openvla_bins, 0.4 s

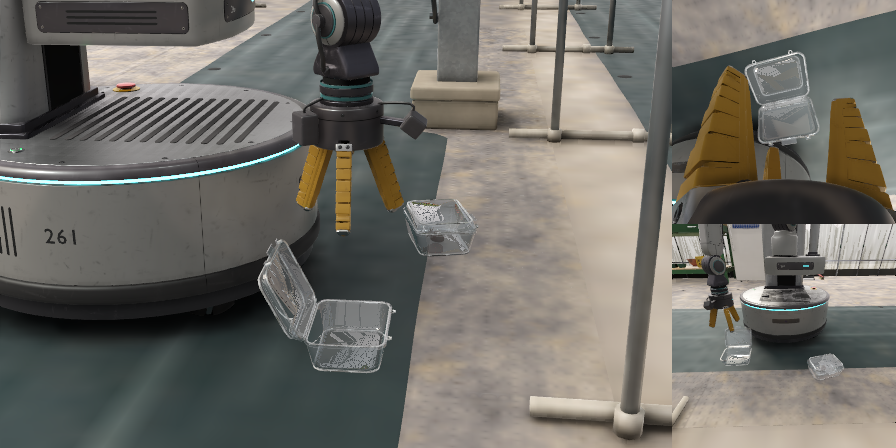R 15 -8 1167, 1 94 33, -9 33 -94, 96. Camera 575, -1 -94 -34

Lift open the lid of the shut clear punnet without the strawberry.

done
